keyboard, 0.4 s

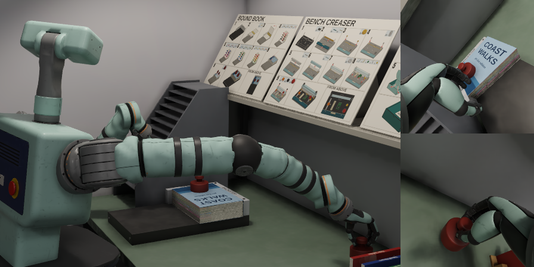R 426 615 1572, 13 97 20, 99 -15 8, 20, tips 12 25 104, 18 58 105, 3 56 105. L -125 510 1911, 0 100 0, -90 0 -44, 44, tips 12 -11 104, 18 -67 105, 3 -68 105. Base. Camera 1507, 0 20 98, 100 0 0

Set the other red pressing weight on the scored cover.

R> a68 r29 w55 q6 x15 thumb 1 1 0 L> a1 r1 x1
